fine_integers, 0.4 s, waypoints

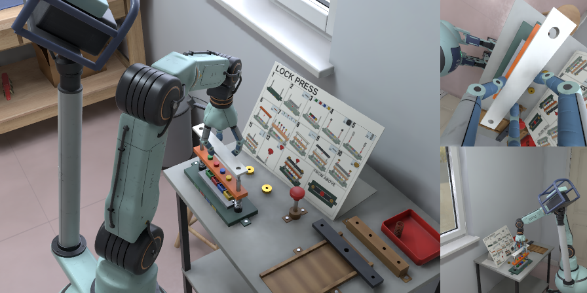R 331 159 979, -5 0 -100, 99 -9 -5, 58, tips 0 -22 150, 37 24 147, -37 23 146. Base. Camera -353 -783 1990, 45 61 -65, 81 -59 0
33122,15869,97886,-22867,-20979,604,5755,0,-2238,15044,3686,2394,14656,-3721,2346,14598,0,0,0

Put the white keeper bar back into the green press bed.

33127,15791,96834,-22734,-21041,408,4296,0,-368,14305,3226,1056,14499,-3203,986,14415,-4,1,1
